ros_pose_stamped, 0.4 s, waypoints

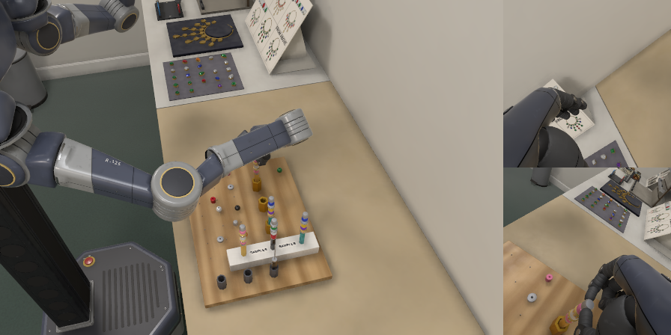R 572 -60 148, -15 1 -99, -9 100 2, 2, tips 17 34 106, 19 58 108, 7 44 69, -10 40 61, -21 40 56. L 505 339 417, 0 0 -100, -100 0 0, 96, tips 15 12 123, 21 -106 124, 4 -106 125, -13 -107 122, -28 -104 102. Base. Camera 390 -814 974, 15 65 -74, 97 -23 -1
right_pose: {position: {x: 0.5717, y: -0.0597, z: 0.1478}, orientation: {x: 0.045, y: -0.996, z: -0.007, w: 0.077}}
right_gripper: {position: 0.0022}
right_thumb: {thumb_x: 0.0175, thumb_y: 0.0339, thumb_z: 0.1056}
right_index: {index_x: 0.0189, index_y: 0.0583, index_z: 0.1075}
right_middle: {middle_x: 0.0066, middle_y: 0.0441, middle_z: 0.0689}
right_ring: {ring_x: -0.0095, ring_y: 0.0400, ring_z: 0.0613}
right_little: {little_x: -0.0206, little_y: 0.0395, little_z: 0.0559}
left_pose: {position: {x: 0.5050, y: 0.3388, z: 0.4168}, orientation: {x: 0.707, y: -0.707, z: 0.000, w: 0.001}}
left_gripper: {position: 0.0960}
left_thumb: {thumb_x: 0.0151, thumb_y: 0.0120, thumb_z: 0.1231}
left_index: {index_x: 0.0211, index_y: -0.1057, index_z: 0.1242}
left_middle: {middle_x: 0.0040, middle_y: -0.1062, middle_z: 0.1253}
left_ring: {ring_x: -0.0125, ring_y: -0.1069, ring_z: 0.1215}
left_little: {little_x: -0.0281, little_y: -0.1044, little_z: 0.1022}
base: {forward: 0.0000, left: 0.0000, turn_left: 0.000}

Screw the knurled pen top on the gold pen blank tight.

right_pose: {position: {x: 0.5716, y: -0.0597, z: 0.1486}, orientation: {x: -0.290, y: -0.954, z: -0.038, w: 0.069}}
right_gripper: {position: 0.0000}
right_thumb: {thumb_x: 0.0181, thumb_y: 0.0389, thumb_z: 0.1034}
right_index: {index_x: 0.0197, index_y: 0.0529, index_z: 0.1051}
right_middle: {middle_x: 0.0067, middle_y: 0.0441, middle_z: 0.0646}
right_ring: {ring_x: -0.0095, ring_y: 0.0404, ring_z: 0.0579}
right_little: {little_x: -0.0209, little_y: 0.0396, little_z: 0.0529}
left_pose: {position: {x: 0.5049, y: 0.3385, z: 0.4168}, orientation: {x: 0.707, y: -0.707, z: -0.001, w: 0.001}}
base: {forward: 0.0001, left: 0.0001, turn_left: 0.000}
